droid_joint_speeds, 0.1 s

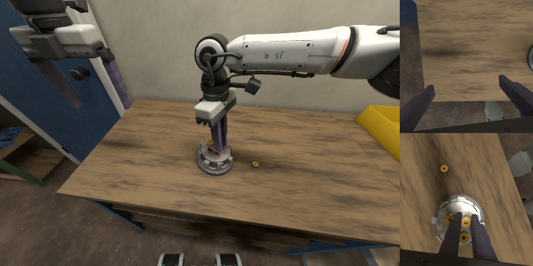R joints 107 15 -100 89 -70 96 18, 425 -67 122, -12 -16 -98, -80 59 0, 18. L joints 139 42 -125 90 -56 93 -143, 463 269 252, 0 0 -100, 0 -100 0, 128. Torso joints 305. Base. Head 0 46. Camera 151 0 456, 70 0 -72, 0 -100 0

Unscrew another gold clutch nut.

[-0.05, 0.05, 0.15, 0.34, -0.41, 0.02, -1.88, 1.00, -0.01, 0.00, 0.00, -0.01, 0.00, 0.00, 0.00, 0.00, 0.000, 0.000, 0.000, 0.00, 0.00, 0.00]
